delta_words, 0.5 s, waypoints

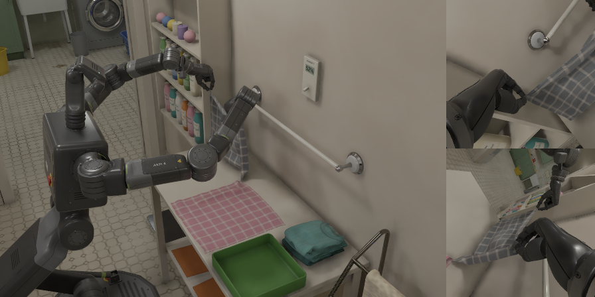R 35 828 1632, 23 89 40, -63 -17 76, 0, tips 16 43 122, 21 57 125, 5 55 124, -12 52 122, -28 53 109. L -80 790 1876, 22 94 27, -94 28 -19, 0, tips 15 -40 123, 16 -54 125, 6 -45 63, -10 -43 56, -22 -42 51. Base. Camera 1841, -1 50 86, 100 2 0

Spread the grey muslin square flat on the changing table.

R left 50 down 40 near 20 cw 4t500507498i500493497m500498499r500500500l500501500 L left 50 down 40 near 20 tipaway 0t503473487i505527486m500500500r500500500l500500500 B500500500
